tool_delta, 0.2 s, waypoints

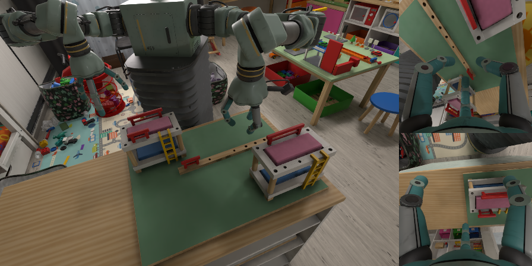R -352 344 558, 0 100 0, 97 0 -25, 142, tips 0 -82 147, 71 41 147, -71 41 147. L 88 382 429, -2 100 6, 35 6 -94, 46, tips 0 31 147, 27 -16 147, -27 -16 147. Base. Camera 611, -7 69 72, 100 10 0

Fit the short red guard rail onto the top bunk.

R500500500500500500500 L434471514497499500501t500500500i501500500m500500500 B500500500
